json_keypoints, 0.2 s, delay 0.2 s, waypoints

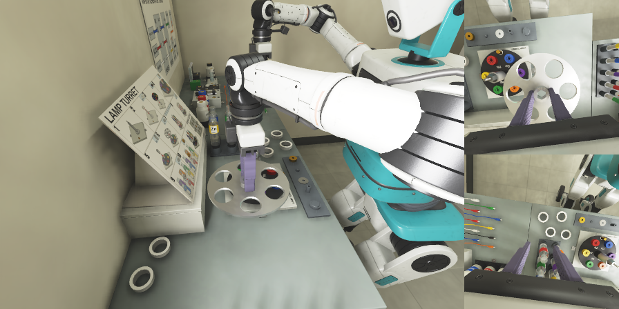R 418 -314 247, 0 0 -100, -15 99 -1, 60. L 462 166 177, 0 0 -100, -20 98 0, 39. Base. Camera 452 576 547, 9 -81 -58, -100 -7 -5
{"right": {"points": [417.4, -313.4, 367.2, 423.5, -353.6, 247.4, 411.5, -274.4, 247.0]}, "left": {"points": [462.6, 165.0, 296.5, 456.6, 194.4, 176.7, 468.2, 136.6, 176.4]}, "base": [0.0, 0.0, 0.000]}

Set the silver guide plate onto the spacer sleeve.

{"right": {"points": [416.8, -313.4, 366.9, 423.0, -353.5, 247.1, 411.9, -274.2, 246.7]}, "left": {"points": [446.1, 73.1, 311.4, 444.8, 82.5, 191.3, 447.9, 62.6, 191.5]}, "base": [-0.2, 0.1, 0.000]}
